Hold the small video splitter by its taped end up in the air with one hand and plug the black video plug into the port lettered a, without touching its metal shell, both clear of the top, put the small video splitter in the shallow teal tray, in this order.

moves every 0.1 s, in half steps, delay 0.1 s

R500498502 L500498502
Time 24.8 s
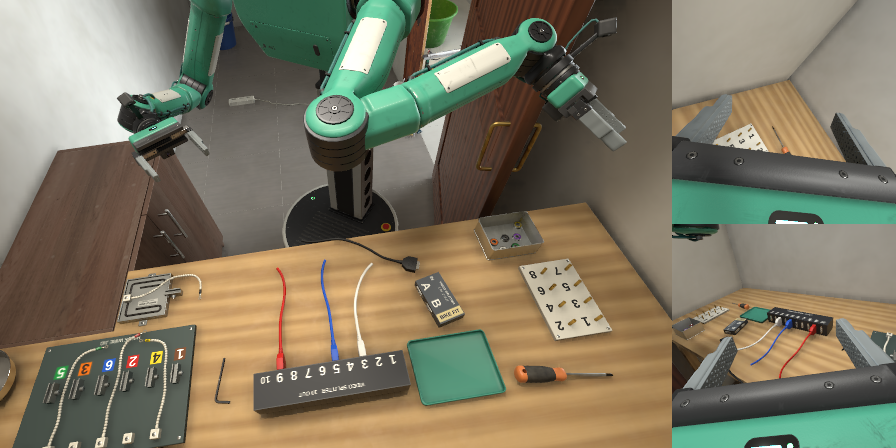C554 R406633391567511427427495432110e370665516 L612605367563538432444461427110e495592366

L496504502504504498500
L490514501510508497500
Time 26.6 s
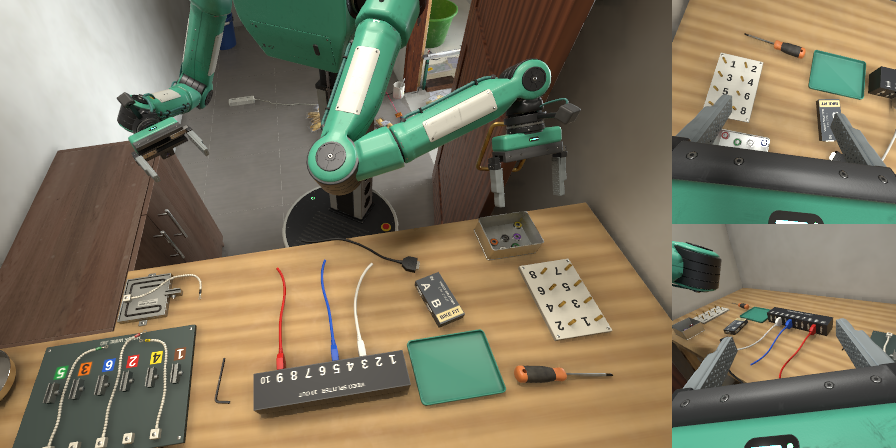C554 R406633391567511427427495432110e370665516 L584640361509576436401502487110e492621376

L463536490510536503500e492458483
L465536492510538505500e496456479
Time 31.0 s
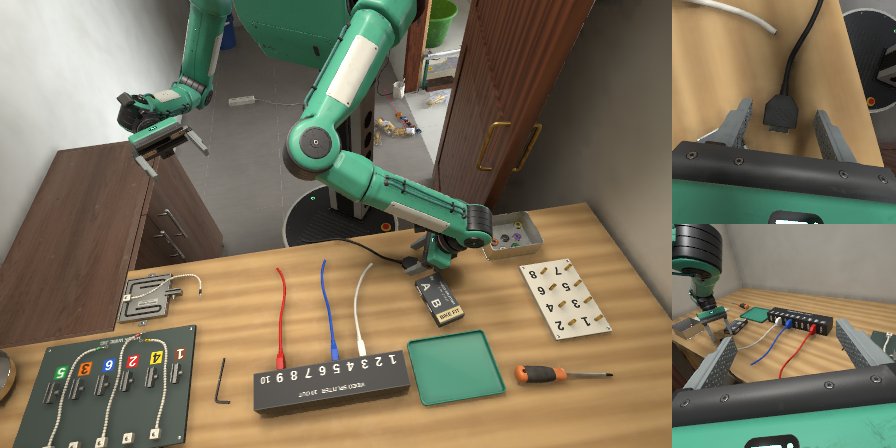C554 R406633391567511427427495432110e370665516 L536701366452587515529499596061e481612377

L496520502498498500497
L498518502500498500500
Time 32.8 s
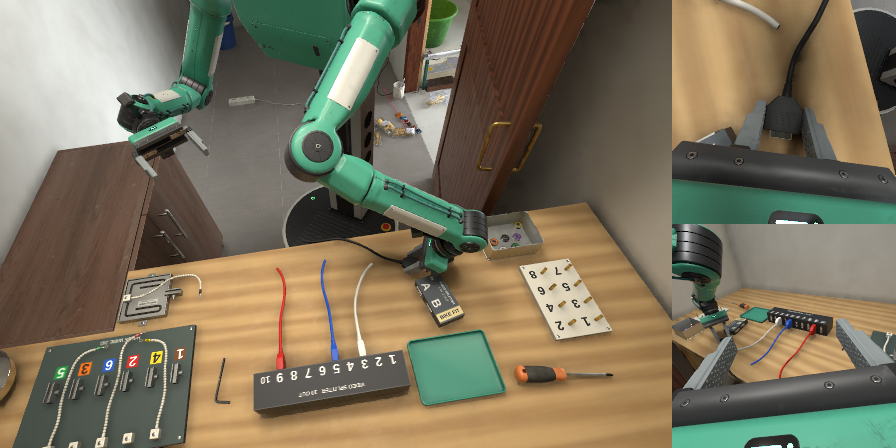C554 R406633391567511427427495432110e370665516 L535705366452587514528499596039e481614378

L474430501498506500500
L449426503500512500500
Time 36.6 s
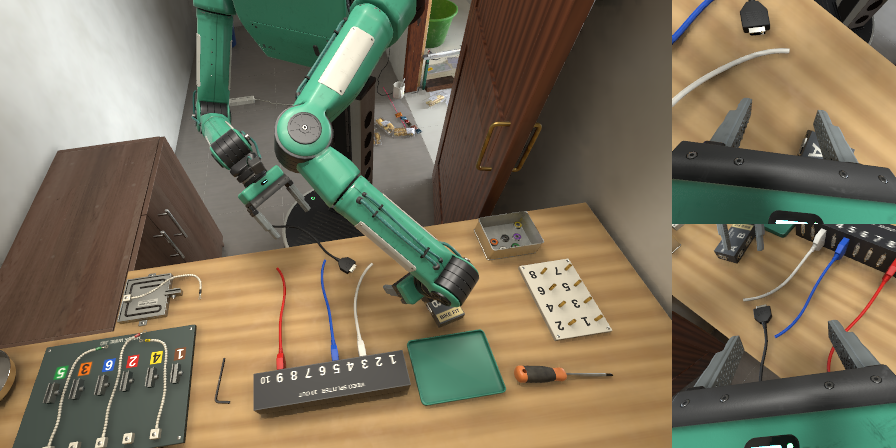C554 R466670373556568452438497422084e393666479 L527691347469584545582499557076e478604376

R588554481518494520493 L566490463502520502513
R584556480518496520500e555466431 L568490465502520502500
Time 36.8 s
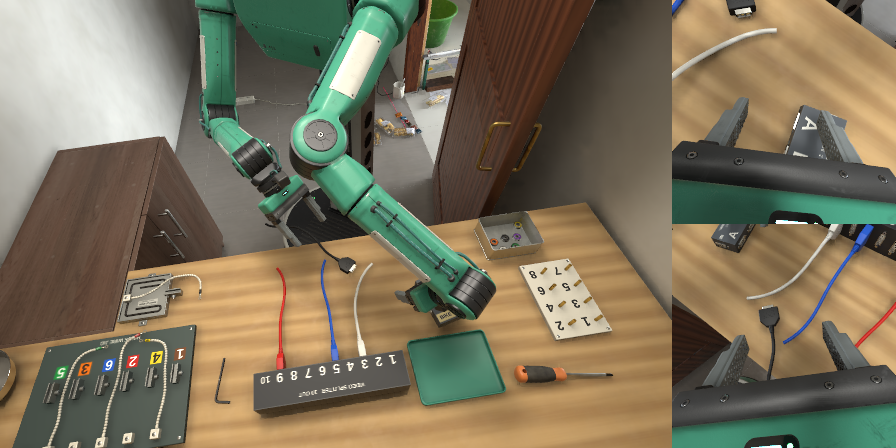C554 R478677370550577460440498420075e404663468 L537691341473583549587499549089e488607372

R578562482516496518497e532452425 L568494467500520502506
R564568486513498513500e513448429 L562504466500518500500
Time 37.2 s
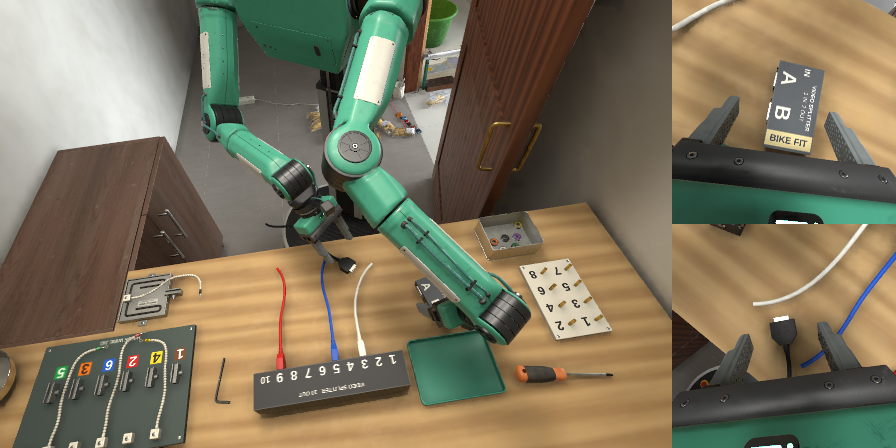C554 R492692366542585469442499419072e410654455 L550692333479582553593500537095e502611368

R524538496504498502500e515478473 L525514489500506500500
R510518501502500502500e506484482 L510506497
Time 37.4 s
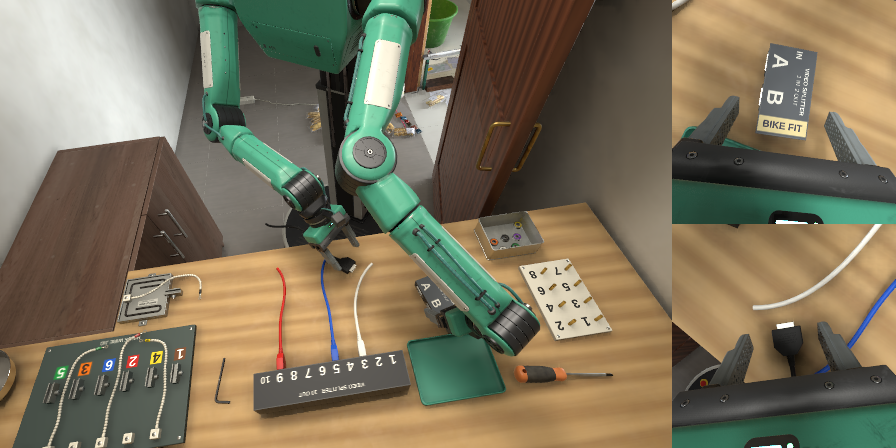C554 R495697365541586471443500418072e411652452 L553694332480582554594500535095e507612367

hold
R498498504
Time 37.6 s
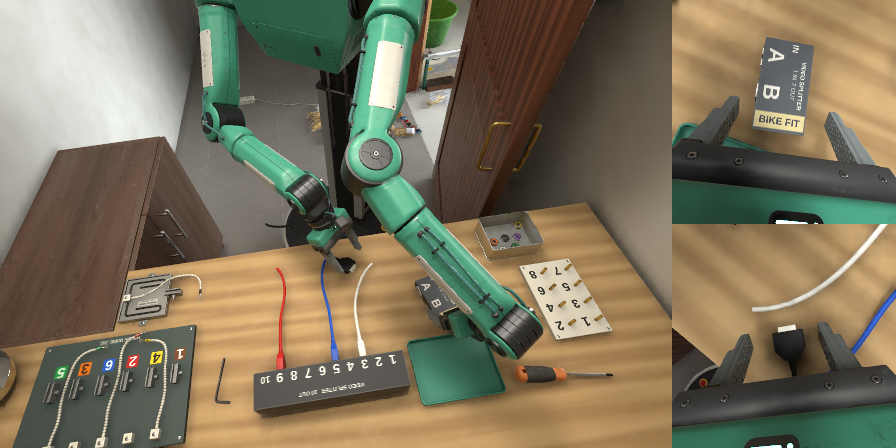C554 R496697365541587471442500418072e411651451 L553694332480582554594499535095e508612367

hold
R500498502 L500498502
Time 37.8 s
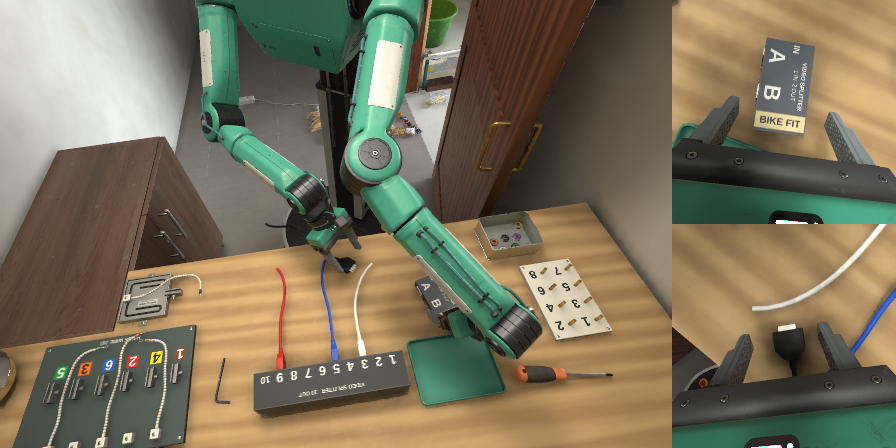C554 R495697365541587471442500418072e411651452 L553694332480582554594499535095e507612367

hold
R502496504
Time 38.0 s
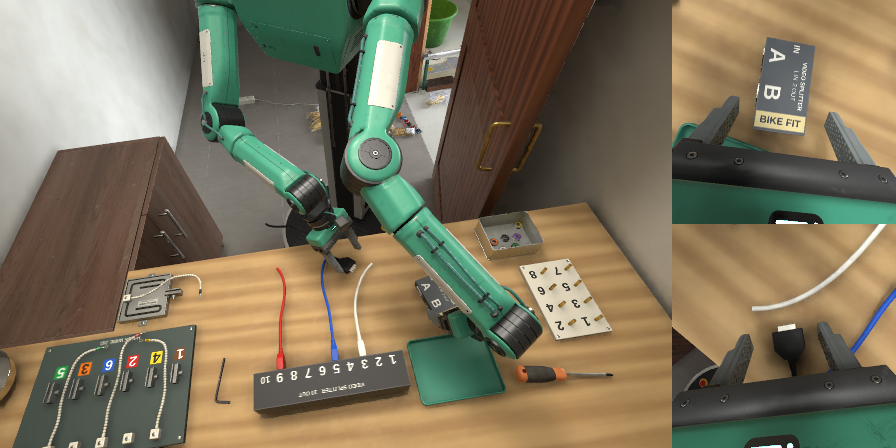C554 R496697365541587471442500418072e411651451 L553694331480582554594499535095e508613367

hold
hold
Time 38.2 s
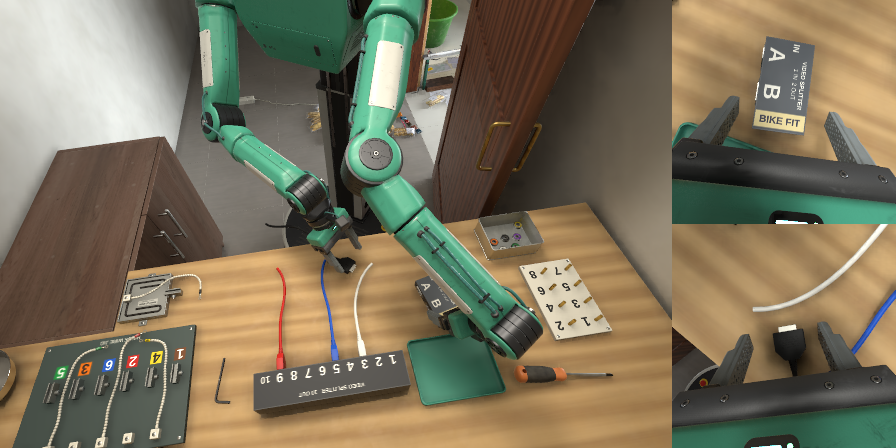C554 R496697366541587471442500418072e411651452 L553694331480582554594499535095e508613367

hold
R498504504500500500497 L500504504500500500497
R498510502 L500512504500500500494
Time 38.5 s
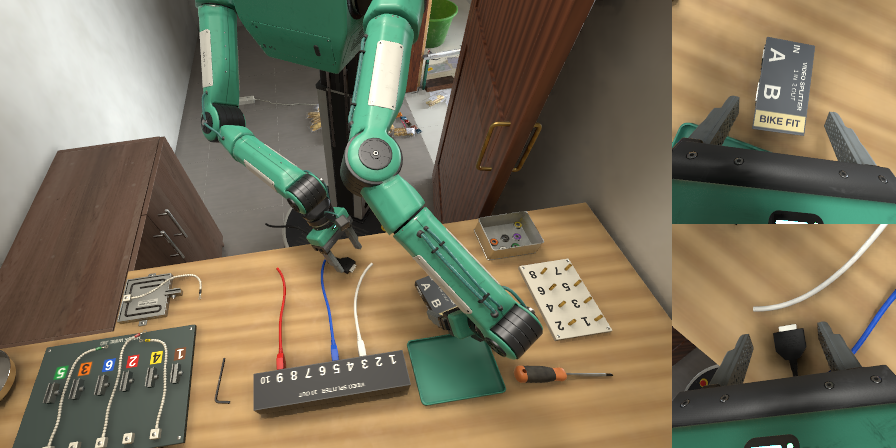C554 R496697366541587471442500418072e411651452 L553694331480582554594499535095e508612367

R496518502500500500494 L500522504
R496522502500502500491 L498526504500498500496
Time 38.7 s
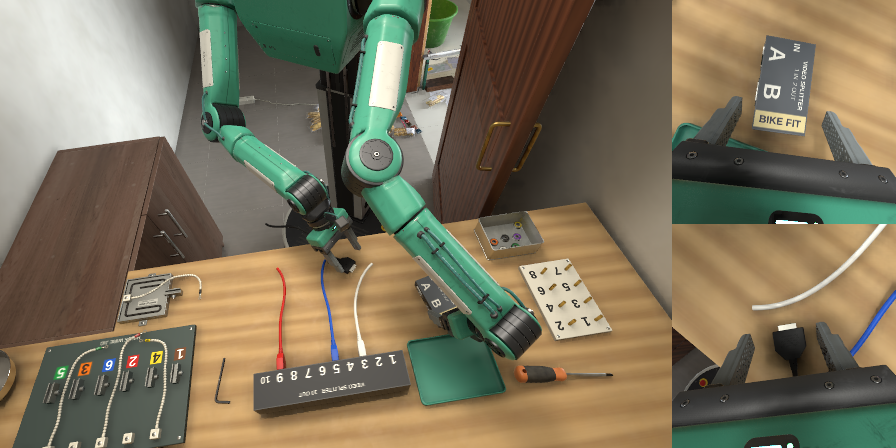C554 R495699366541587471442500418069e411651452 L553696332480582554594499535089e508613367

R496526504 L498530504
R496524502 L500528502
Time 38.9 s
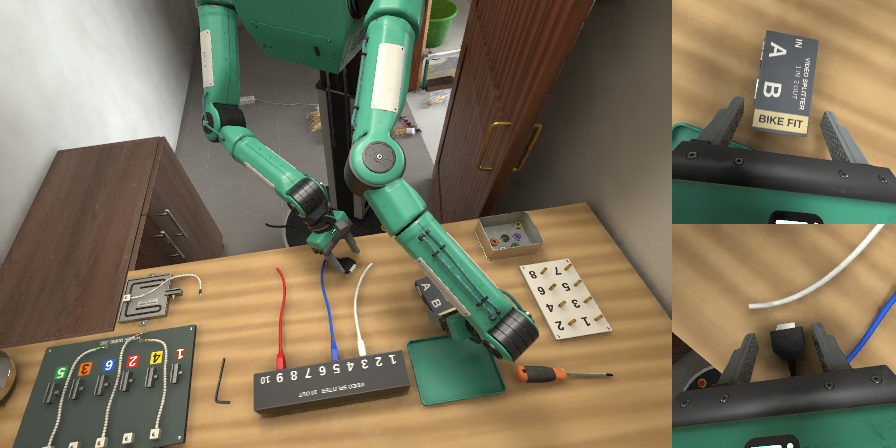C554 R495701366541587471442500419060e412652452 L553699332480582554594499535085e510615368

R496520502 L500522504
R498514502 L500514504
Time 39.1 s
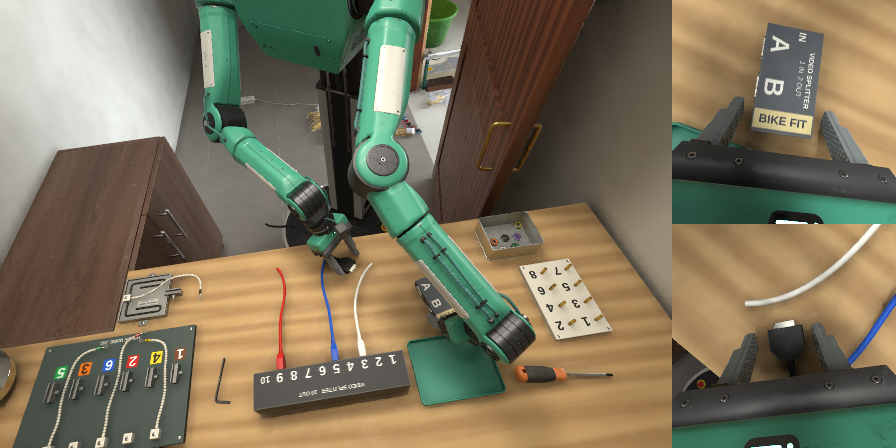C554 R495704365540587471442500419060e412652453 L553702332480582554593499535085e511617368

R498506504
R498500504498500500497 L498498502498498500497
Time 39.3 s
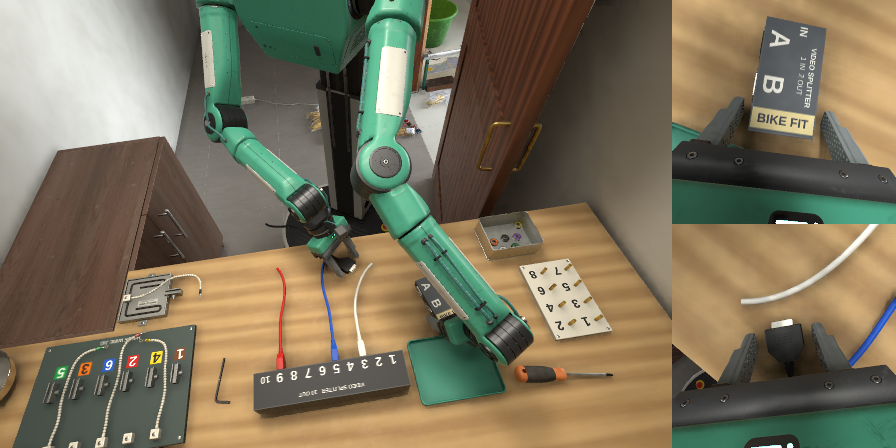C554 R495706365540587471442500419060e412652453 L553704332480582554594499535085e512618369

L498496504498498500497
R500498502500500500500
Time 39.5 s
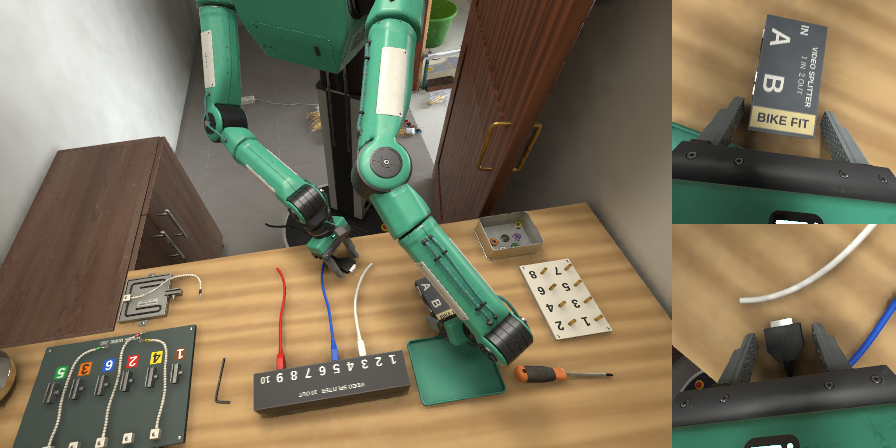C554 R494706365541587471442500419057e412653453 L553704332480582554593499536084e512618369

hold
L500498502
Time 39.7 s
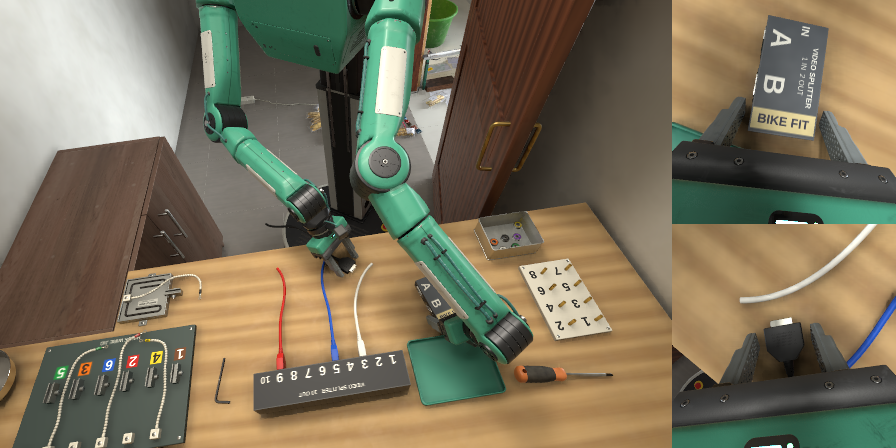C554 R494706365541587471442500419057e412652453 L553704332480582553593500536082e512618369

hold
hold
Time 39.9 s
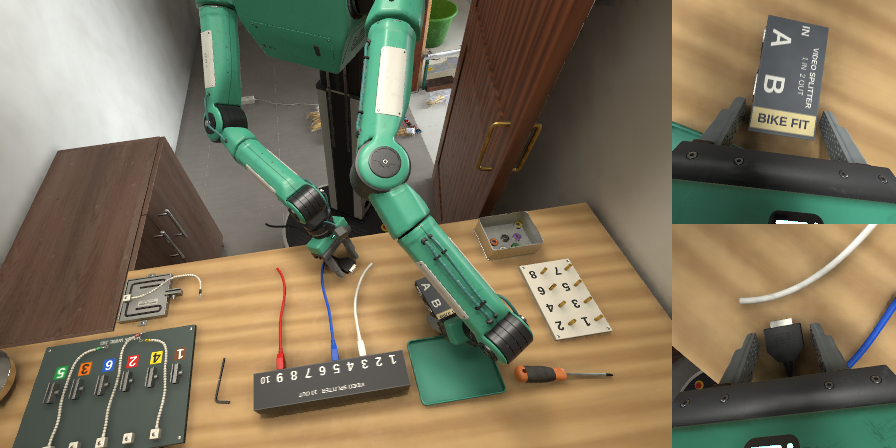C554 R494706365540587471442500419057e412652453 L553705332480582553593500536082e512618369

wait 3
R498498504 L498496504
hold
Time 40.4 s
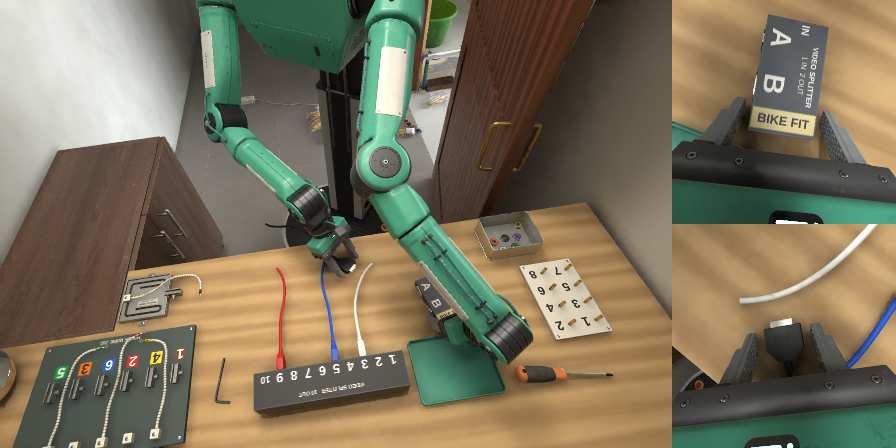C554 R494706365540587471442500419057e412652453 L553704332480582553593500536082e512618369

hold
hold
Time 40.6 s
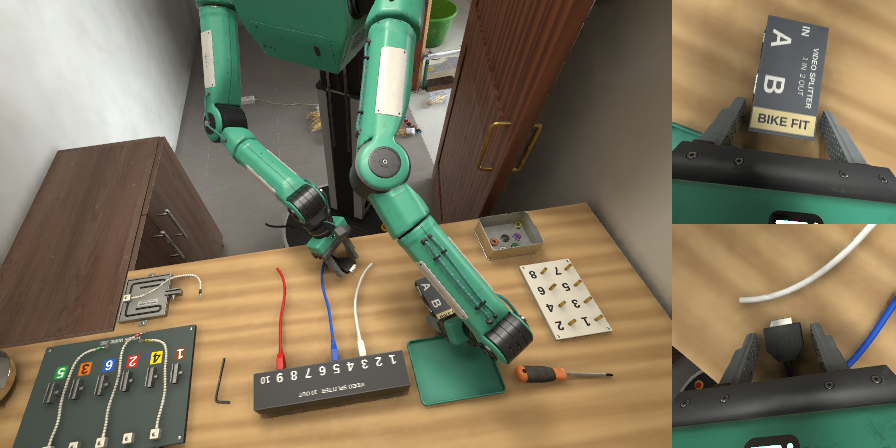C554 R494706366540587471442500419057e412652453 L553704332480582553593500536082e512618369

R500494502500500500497 L498496504500500500460
R502492500500500500460 L500496504500500500460
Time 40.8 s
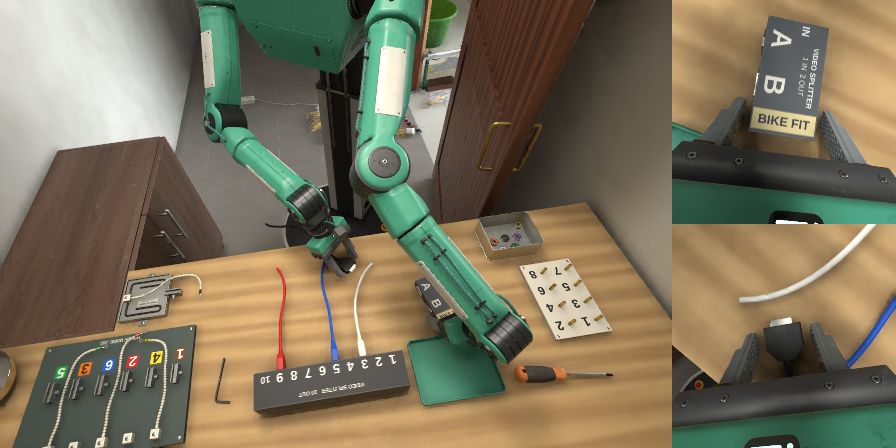C554 R494706366540587471442500419054e412652453 L553704332480582554593500536074e512618369

R502494500500500500460 L500498502500502500460
R500498502500500500490 L500498502500502500490
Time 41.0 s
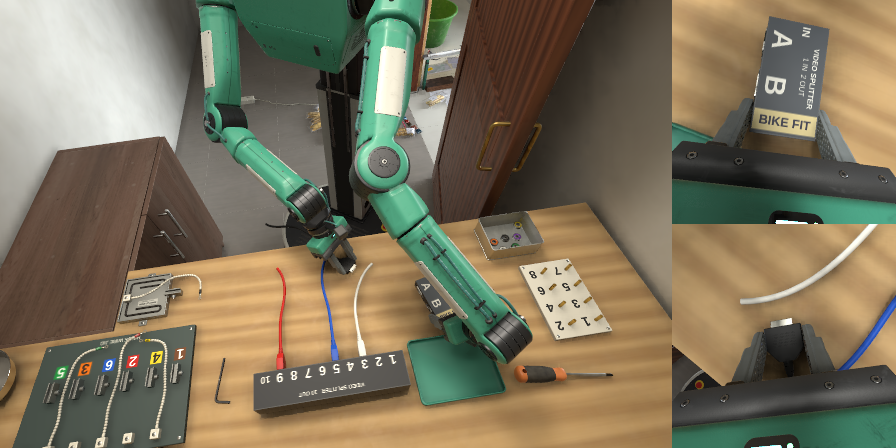C554 R495706365540587471442500419039e412652453 L553704332479582554593500536066e512618369

R500498504498500500490 L500498502500500500490
R500498502498500500490 L500498504500500500490
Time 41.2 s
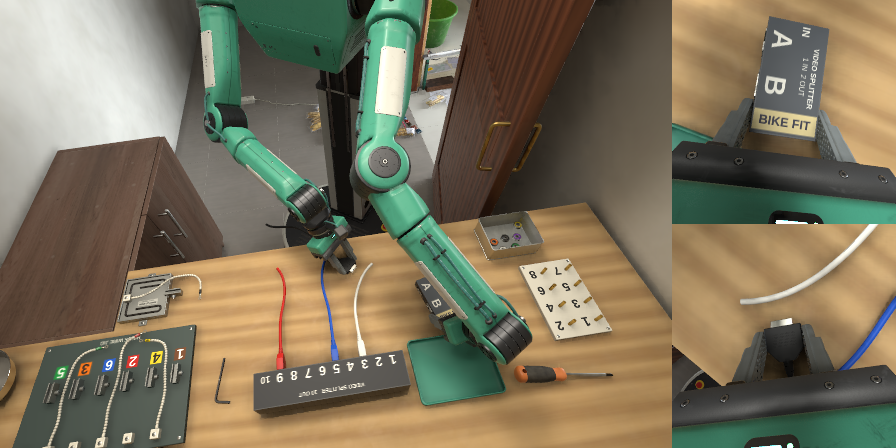C554 R495706365540587471442500419039e412652453 L553704332480582554593500536066e512618369

R500498502500500500500
hold
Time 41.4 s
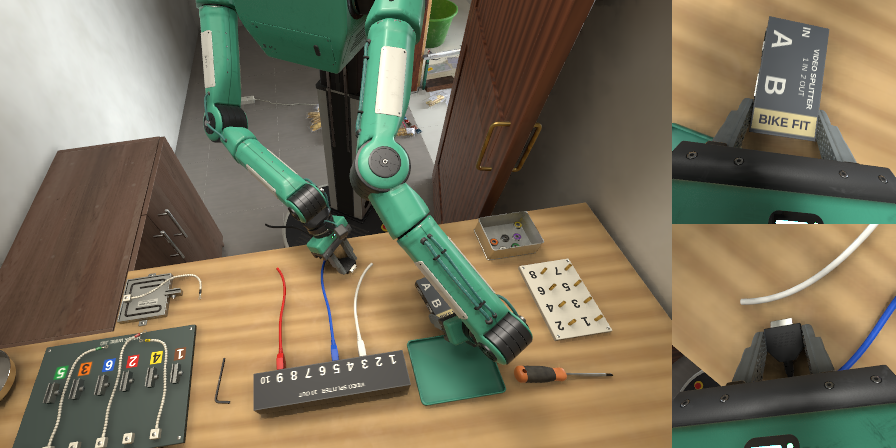C554 R495706365540587471442500419039e412652453 L553704332480582554593500536066e512618369

hold
hold
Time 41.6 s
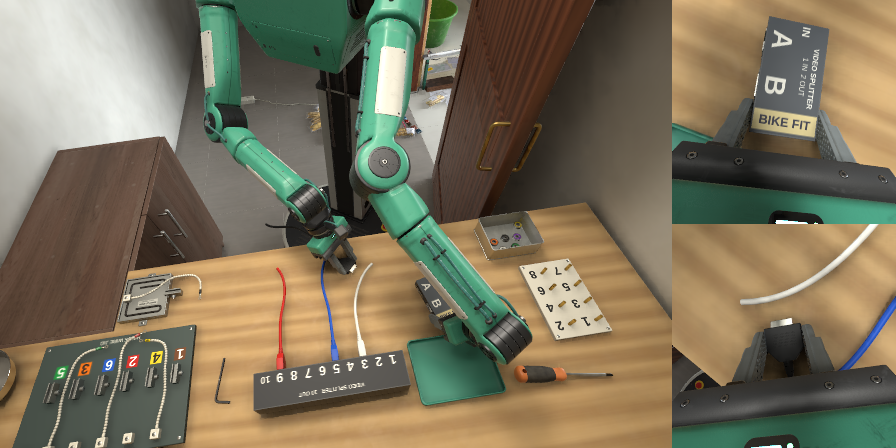C554 R495706365540587471442500419039e412652453 L553704332480582554593500536066e512618369

hold
L500498502500500500510
L500498502500500500507
hold
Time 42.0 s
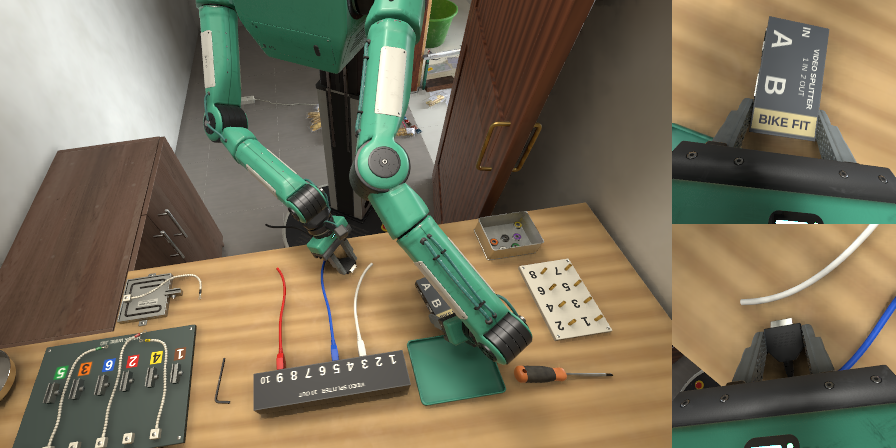C554 R495706365540587471442500419039e412652453 L553704332480582554593500536075e512618369

L500496504
L500496502
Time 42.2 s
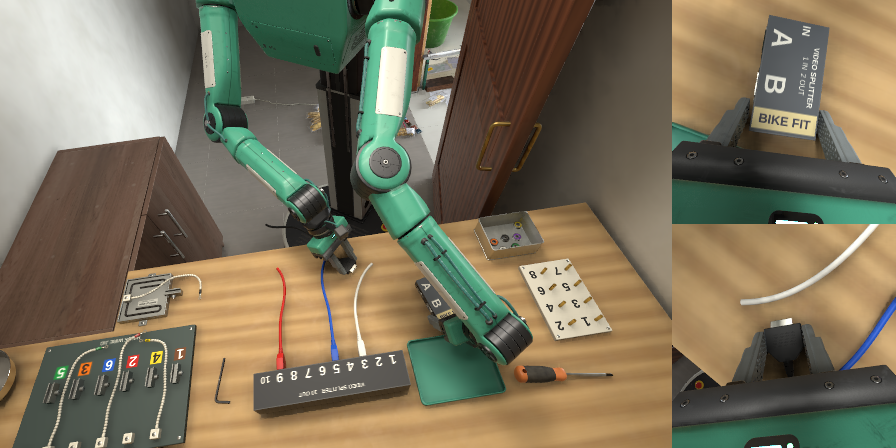C554 R495706365540587471442500419039e412652453 L553705332480582554593500536073e512618369

L500494496
L502496496
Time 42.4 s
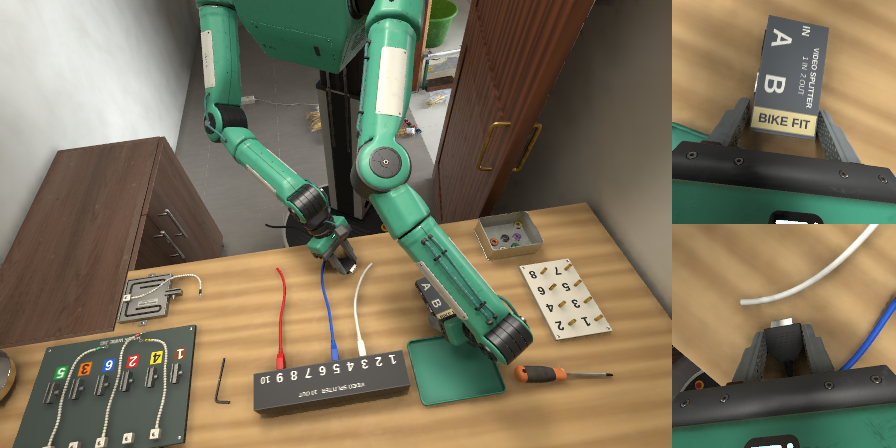C554 R495706365540587471442500419039e412652453 L553704331480582554593500536073e512618369

hold
hold
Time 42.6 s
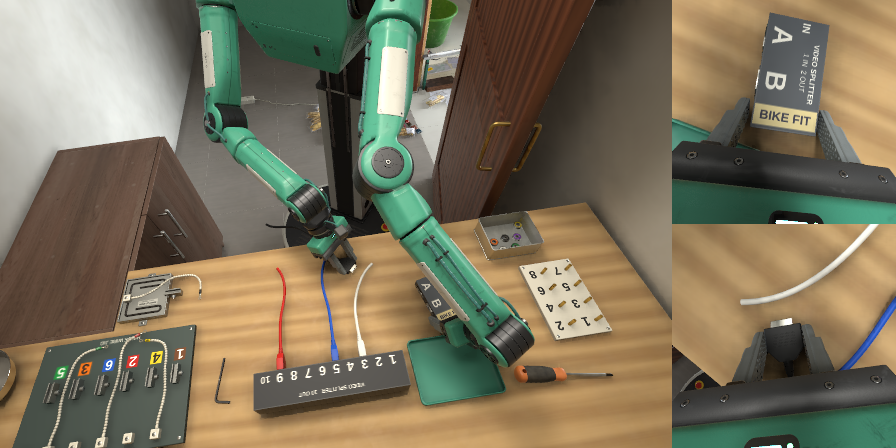C554 R495706365540587471442500419039e412652453 L553704331480582554593500536073e513618369

L500496502500500500460
L500496502500500500460
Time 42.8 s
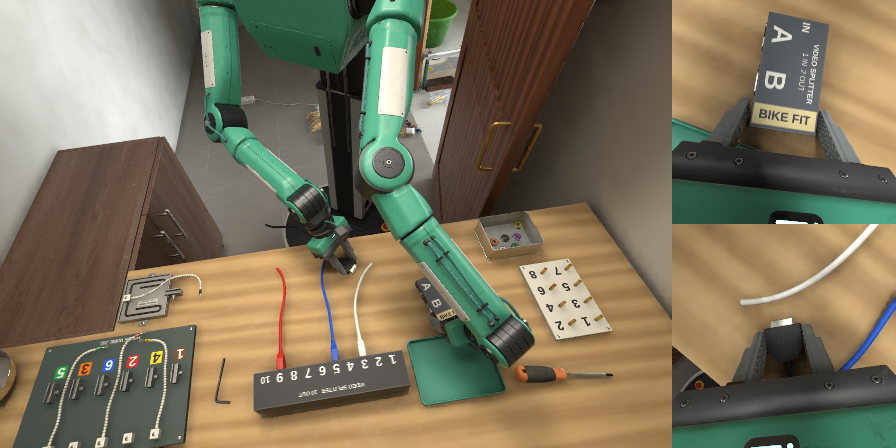C554 R495706365540587471442500419039e412652453 L553704331480582554593500536073e513618369

L500496504500500500460
L500496504498500500490
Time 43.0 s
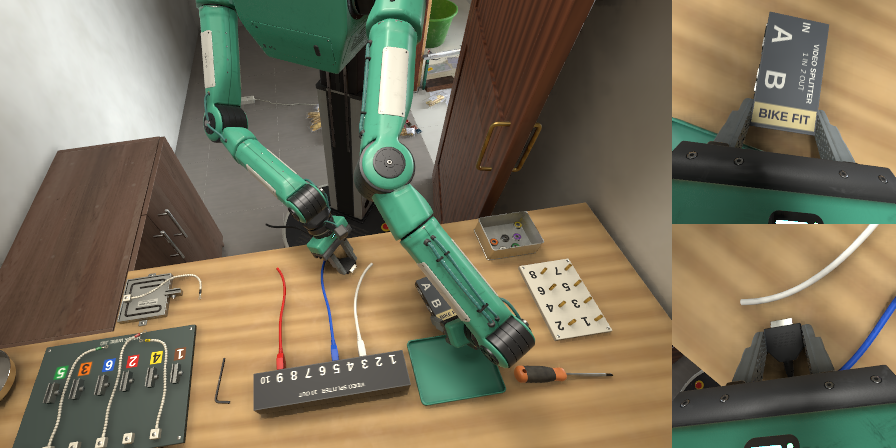C554 R495706365540587471442500419039e412652453 L553704330480582554593500536064e514618368

L500496504500500500490
L500496504500500500490
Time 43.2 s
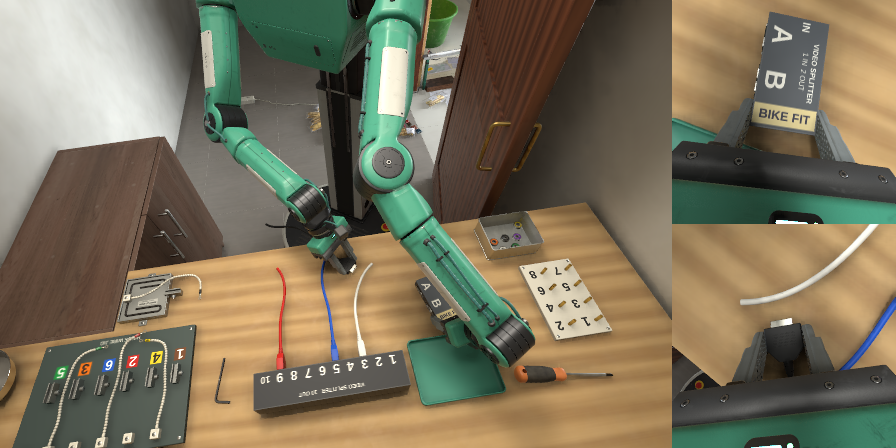C554 R495706365540587471442500419039e412652453 L553704331480582554593500536064e513618369

hold
hold
hold
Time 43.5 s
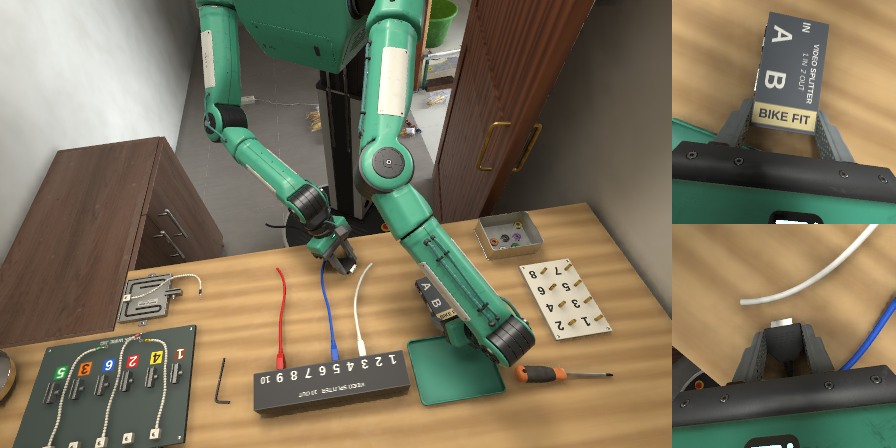C554 R495706365540587471442500419039e412652453 L553704331479582554593500536065e513618369

hold
R500476504500498500500 L500480502
R498454504500494500500 L498460504498498502500e487474491
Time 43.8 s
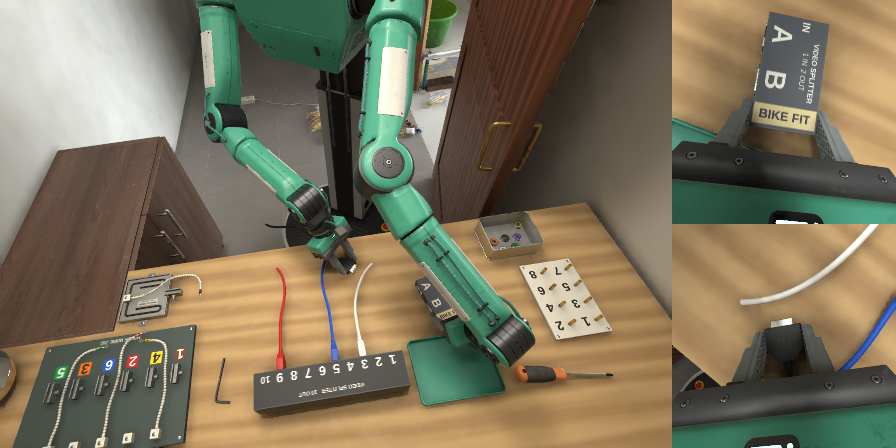C554 R495704365541587471442500419039e412652453 L554703331480582554593500536065e513618368

R490428501500490502500 L489436505e469458489
R480412498500484504500 L477424508498498502500
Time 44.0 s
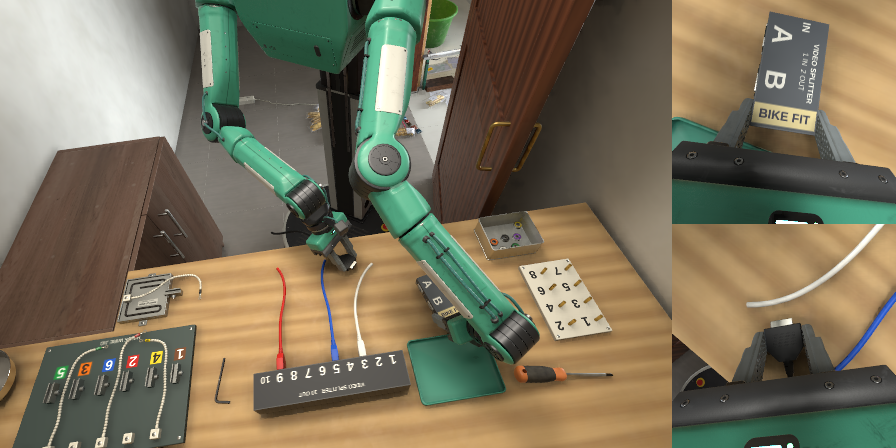C554 R494700365541587472444500417039e411651452 L553699331478582552593501537065e511616368

R463406490500478504500 L454426513498498502500
R447410485499474506500 L434438519496498504500
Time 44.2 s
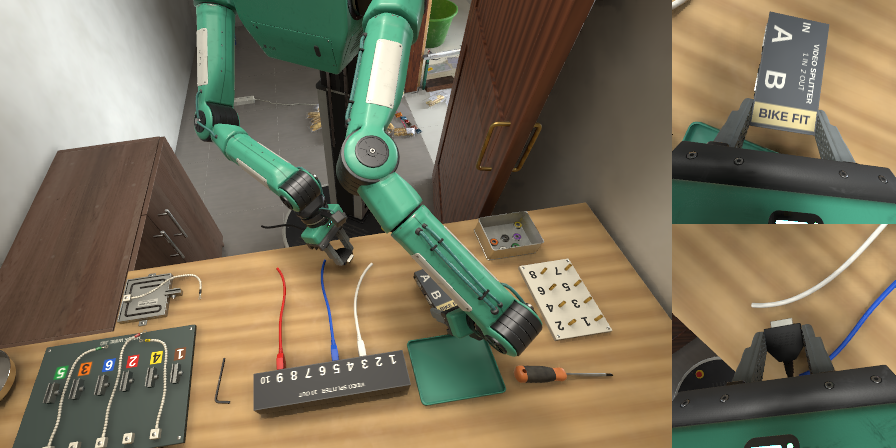C554 R491688364542587475451498413039e406646447 L549690332477583551593502538065e502608367

R438414482499470506500e463450466 L419448522496498504500
R434416481499468506500e465448466 L417450522498498504500
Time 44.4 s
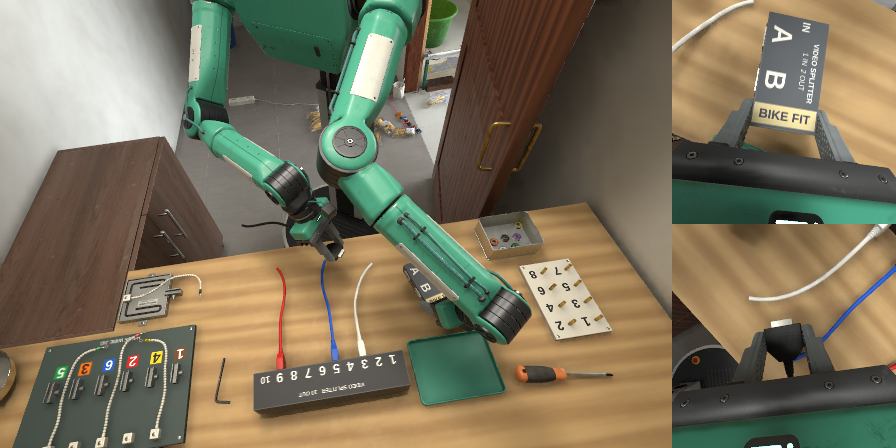C554 R486681362542588478458497409039e403644446 L543686333476584549592504538065e497606368

R432426481497466508500e465448468 L417454522498496504500
R432434479497464508500 L417458524496496504500
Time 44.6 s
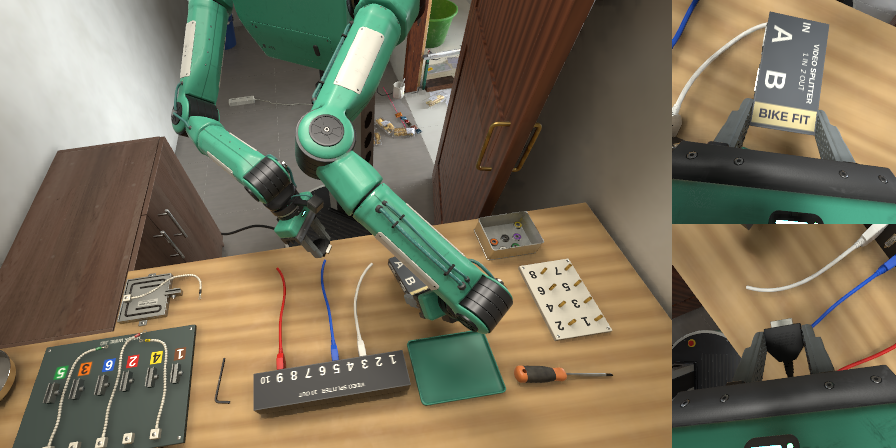C554 R479673360542589483469496405039e399639443 L534681335475584548592505539065e488602370

R432446479497464508500 L413462523495496506500
R430456481497464508500 L411464523495496506500e434456532
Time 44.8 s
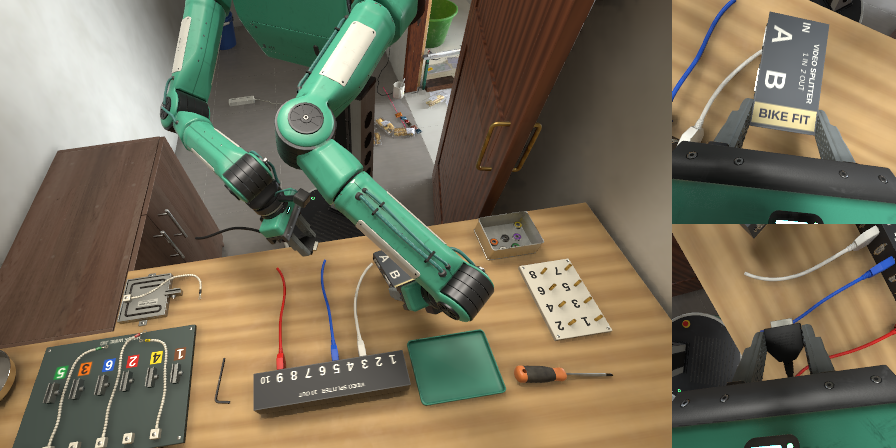C554 R470665357542590489486494401039e393630438 L523676338472585545591508541065e476596375

R432466481495462508500 L411468525495496506500e445436525
R432470481495462508500 L409468525493496505500e445438531
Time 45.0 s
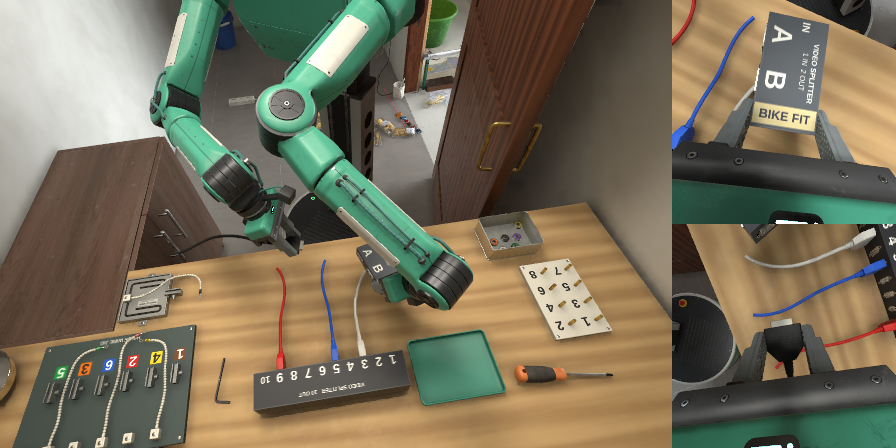C554 R463662355541591493500493400039e391626436 L514673340470585543590511542065e469590379

R432476481495464508500 L409472525493496505500e446452537
R432480481495464508500 L409478525494496503500e454446534
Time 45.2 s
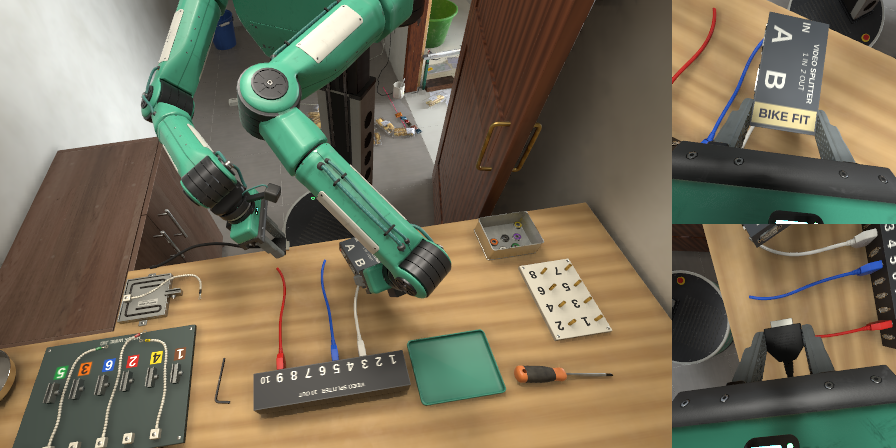C554 R455659352539592497513492401039e389621435 L504671343468586540589514543065e463584383

R432488481493464507500 L409480525494496503500e454448538
R439492484493464505500 L411482525493496505500e458464540
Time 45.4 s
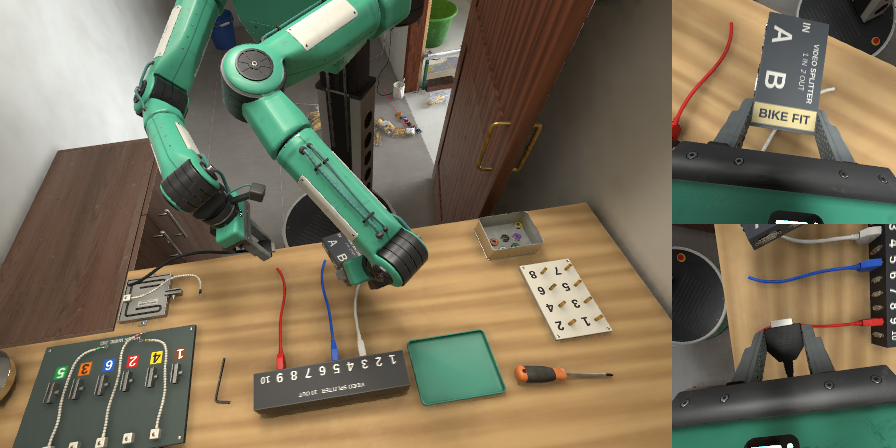C554 R450658351537593500524491403039e388620434 L497670345467587538589515544065e460581385

R464502494493468505500 L428486521
R495512510495472506500 L450490515498498504500
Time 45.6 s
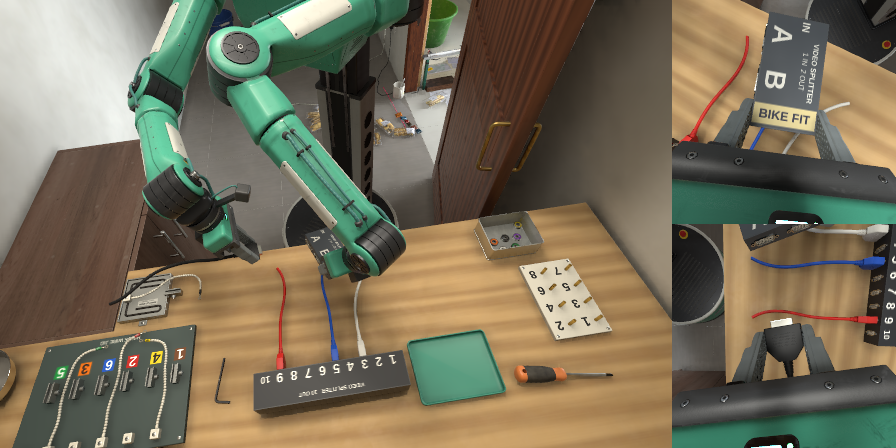C554 R443658349535593503538489408039e387615432 L486668347465587535588518544065e453575392

R528516523496482504500 L477494510
R548514527498492502500
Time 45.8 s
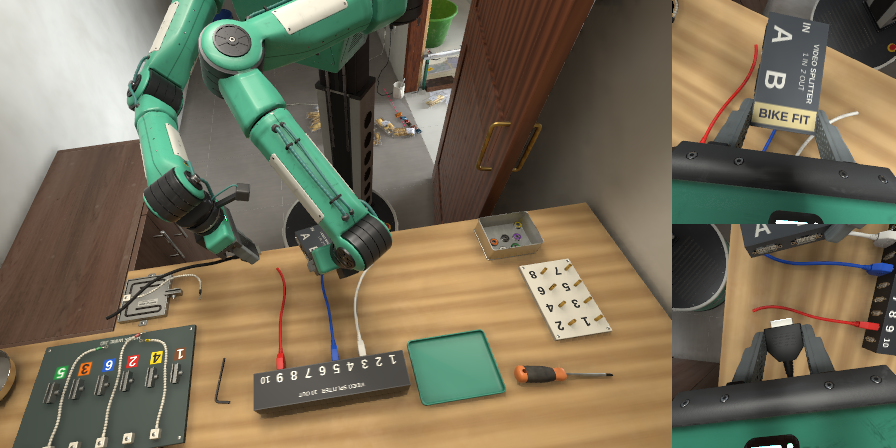C554 R446660351534594505546488412039e387616432 L483668348464587534587519545065e452575394

R555516530
R553516530
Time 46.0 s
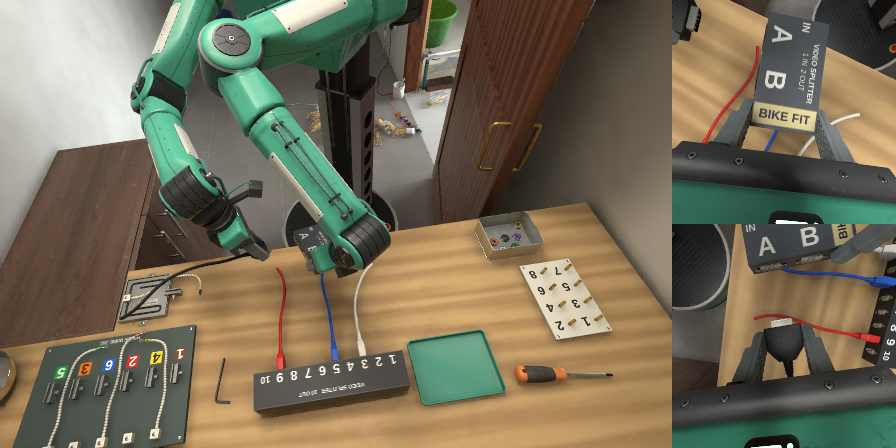C554 R452662353533594505546488412039e389618433 L483668348464587534587519545065e452575394

R542512524e518522502
R528506519
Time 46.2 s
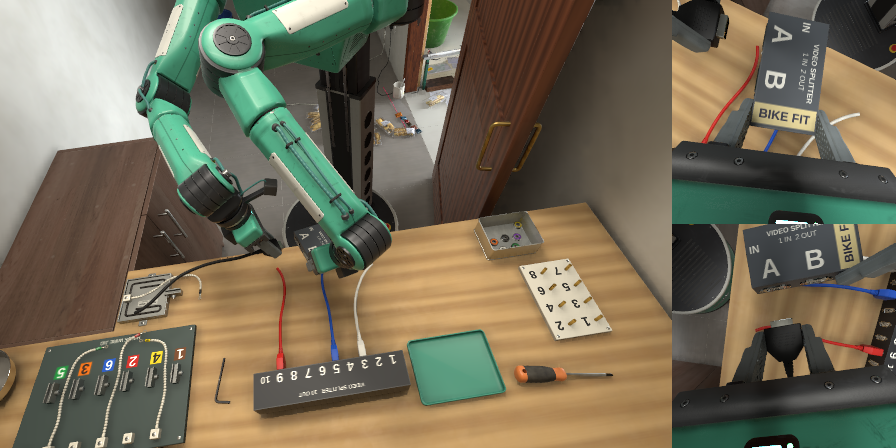C554 R456663356533594505546488412039e391620433 L483668348464587534587519545065e452575394

R515502512
hold
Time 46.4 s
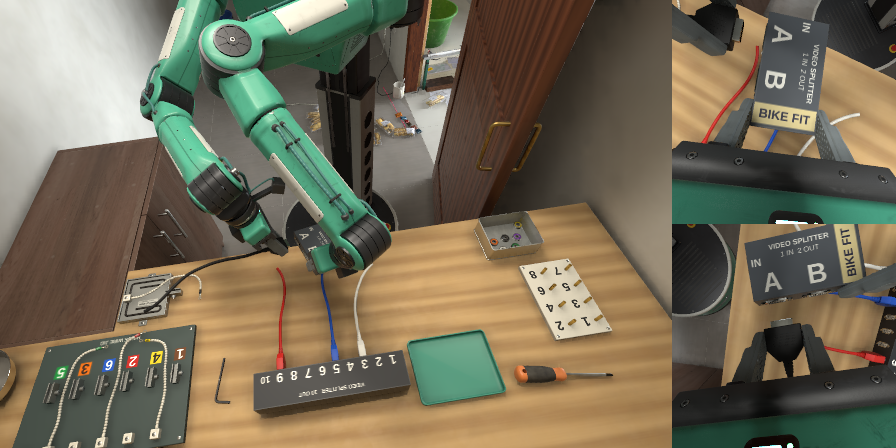C554 R458664357533594505546488412039e391621433 L483667348464587534587519545065e452575394

hold
R498498504
